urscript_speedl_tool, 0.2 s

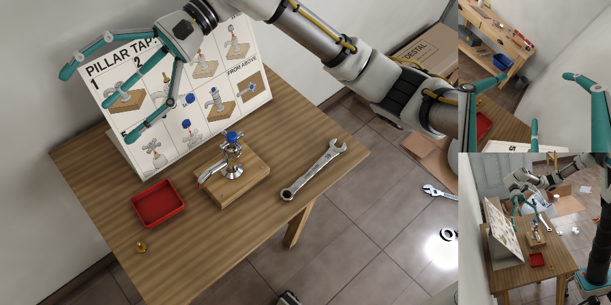R -209 470 387, -73 33 -60, -67 -18 72, 138, tips 0 -74 200, 65 38 200, -65 38 200. Base. Camera 1633, 0 85 53, 100 0 0

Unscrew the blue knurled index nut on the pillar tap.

speedl(in_tool([-0.071, -0.096, 0.036, -0.84, -0.43, -1.23]), a=5)
rq_move(82)
set_thumb([0.000, 0.038, 0.000])
set_index([-0.029, -0.019, 0.000])
set_middle([0.030, -0.019, 0.000])
set_base([0.000, 0.000, 0.00])
